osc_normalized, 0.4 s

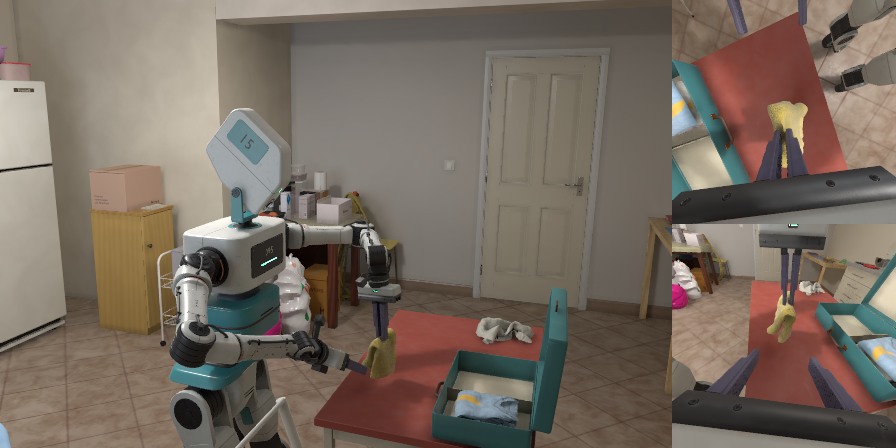R 417 -34 141, 21 82 -53, 97 -25 0, 90. L 459 156 166, 9 -2 -100, -98 19 -9, 8. Base. Camera 961 -1539 895, -35 91 -21, 93 36 0

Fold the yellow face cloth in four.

[0.000, 0.000, 0.000, 0.000, 0.000, 0.000, -0.41, 0.000, 0.000, 0.000, 0.000, 0.000, 0.000, 0.92, 0.112, 0.000, 0.000]
